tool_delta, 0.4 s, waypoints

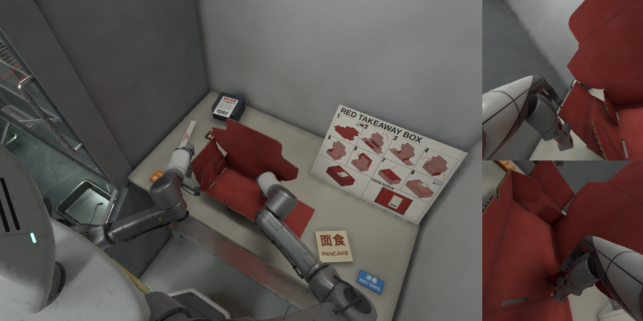R 79 994 559, 15 96 26, -42 -17 89, 0, tips 17 33 121, 21 47 120, 7 50 67, -11 47 60. L -198 903 631, 9 86 49, -8 50 -86, 28, tips 15 -20 122, 17 -81 123, 7 -47 80, -11 -43 72. Base. Camera 1827, -2 82 58, 100 2 0

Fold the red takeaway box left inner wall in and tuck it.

R504496513500501501500t502524491i504482486m500499501r500499500 L510504515484522510499t500499500i500500500m500500500r500501500 B500500500
